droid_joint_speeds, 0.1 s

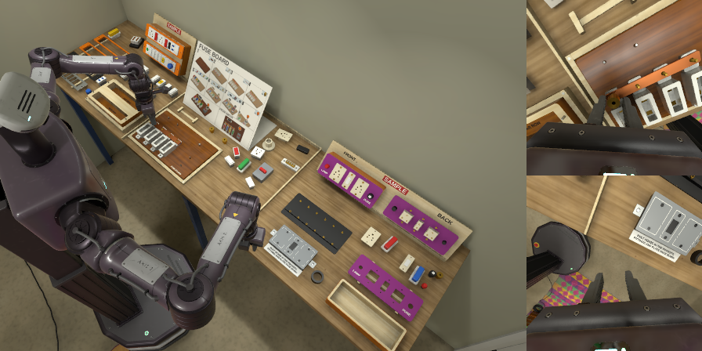R joints 109 68 -121 110 -75 2 85, 423 -337 133, 0 0 -100, 71 -71 0, 37. L joints 57 76 -73 99 -76 -10 -87, 411 408 60, 0 -1 -100, -31 -95 1, 29. Torso joints 809. Base. Camera 215 -730 1270, 30 44 -85, 83 -56 0

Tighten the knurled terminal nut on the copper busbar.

[0.00, 0.00, 0.00, 0.00, 0.00, 0.00, 0.00, 0.66, -0.14, -0.02, 0.17, -0.02, -0.04, -0.01, 2.20, 0.74, 0.000, 0.000, 0.000, 0.00]
